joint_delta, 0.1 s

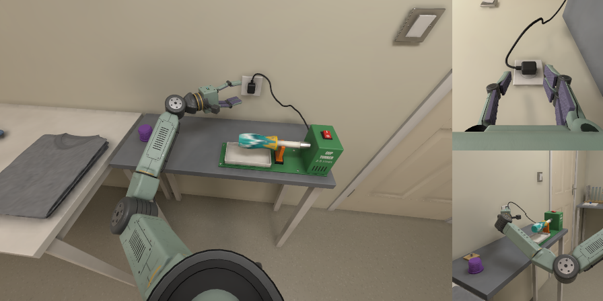R joints -45 60 59 87 60 50 146, 876 -140 175, 35 -94 -2, 0 2 -100, 61. Torso joints 592. Base. Head -8 46. Camera 236 -11 522, 69 -10 -72, -14 -99 0

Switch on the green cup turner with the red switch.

R498579511509522512434461 B500500500
